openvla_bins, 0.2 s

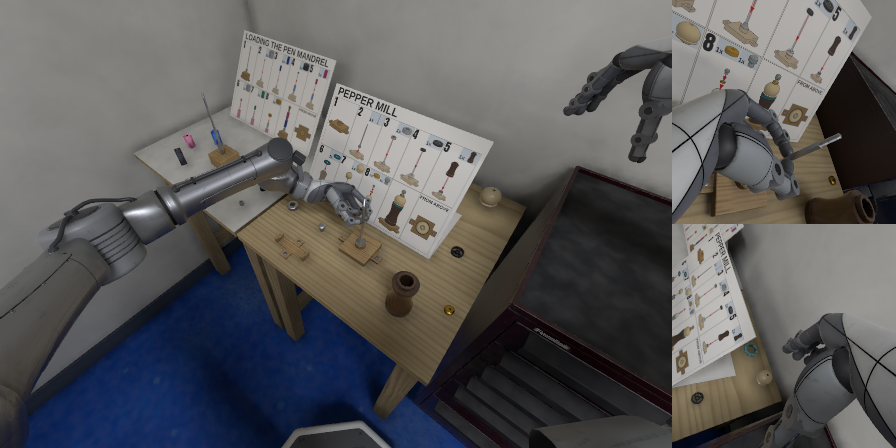R 390 -140 436, 0 65 76, -11 -76 64, 104, tips 9 -10 133, 25 112 135, 7 113 135, -11 113 131. L 60 -4 677, 59 77 -24, -68 32 -66, 0, tips 18 -43 122, 24 -60 125, 7 -49 68, -11 -47 60. Base. Camera 625, 0 -65 -76

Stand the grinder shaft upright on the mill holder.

128 128 128 128 128 128 255 128 128 128 128 128 128 128 128 128 128 128 128 128 128 128 128 128 128 0 128 129 128 128 128 128 128 128 128 128 128 128 128 128 128
